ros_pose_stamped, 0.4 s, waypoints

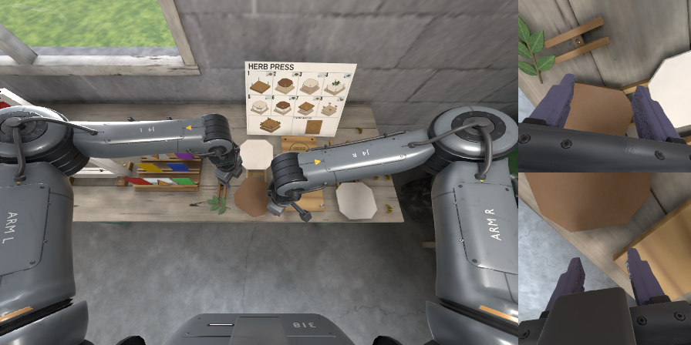R 340 -68 88, 0 0 -100, 85 -52 0, 55. L 449 102 87, 0 0 -100, 85 -53 0, 70. Base. Head 0 69. Camera 216 0 728, 36 0 -93, 0 -100 0
right_pose: {position: {x: 0.3396, y: -0.0685, z: 0.0876}, orientation: {x: -0.873, y: -0.488, z: 0.002, w: 0.000}}
right_gripper: {position: 0.0547}
left_pose: {position: {x: 0.4494, y: 0.1024, z: 0.0871}, orientation: {x: 0.873, y: 0.487, z: 0.000, w: 0.001}}
left_gripper: {position: 0.0699}
base: {forward: 0.0000, left: 0.0000, turn_left: 0.000}
head: {pan: 0.000, tilt: 1.197}

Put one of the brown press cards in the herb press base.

right_pose: {position: {x: 0.3416, y: -0.0685, z: 0.0776}, orientation: {x: -0.875, y: -0.484, z: 0.000, w: 0.005}}
right_gripper: {position: 0.0000}
left_pose: {position: {x: 0.4394, y: 0.0944, z: 0.0791}, orientation: {x: 0.874, y: 0.487, z: 0.000, w: 0.002}}
left_gripper: {position: 0.0140}
base: {forward: -0.0002, left: 0.0004, turn_left: 0.000}
head: {pan: -0.003, tilt: 1.196}
